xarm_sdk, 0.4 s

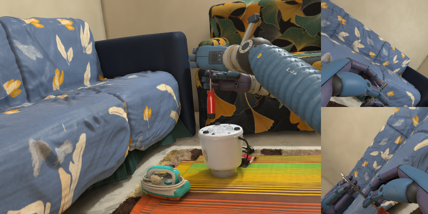R 682 -2 513, 33 93 18, 94 -34 6, 1, tips 15 33 144, 23 50 142, 6 49 142, -11 48 138. L 676 3 572, 25 -96 -14, -96 -23 -13, 23, tips 15 -24 144, 23 -62 142, 6 -62 142, -10 -62 137. Camera 436 1004 638, 38 -91 -19, -92 -36 -12
right.set_servo_cartesian([682.2, -1.8, 512.8, 18.5, -78.8, -128.2])
right.set_gripper_position(8)
right.move_thumb(15.1, 33.2, 144.0)
right.move_index(22.9, 49.8, 142.3)
right.move_middle(5.7, 48.9, 141.7)
right.move_ring(-10.7, 48.0, 137.5)
left.set_servo_cartesian([675.7, 2.8, 571.9, -137.5, -78.7, -118.3])
left.set_gripper_position(169)
left.move_thumb(15.3, -23.6, 144.5)
left.move_index(22.6, -61.7, 141.8)
left.move_middle(5.8, -61.7, 141.9)
left.move_ring(-10.3, -62.4, 137.4)

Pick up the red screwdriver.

right.set_servo_cartesian([682.2, -2.3, 514.2, 18.7, -78.8, -128.4])
right.set_gripper_position(0)
right.move_thumb(17.2, 53.4, 141.8)
right.move_index(21.3, 39.5, 137.4)
right.move_middle(5.4, 40.4, 136.6)
right.move_ring(-10.6, 47.1, 137.0)
left.set_servo_cartesian([678.0, -1.7, 571.5, -136.6, -78.4, -119.1])
left.set_gripper_position(178)
left.move_thumb(15.3, -21.6, 144.5)
left.move_index(23.0, -60.8, 142.5)
left.move_middle(5.9, -62.2, 142.0)
left.move_ring(-10.3, -62.3, 137.4)
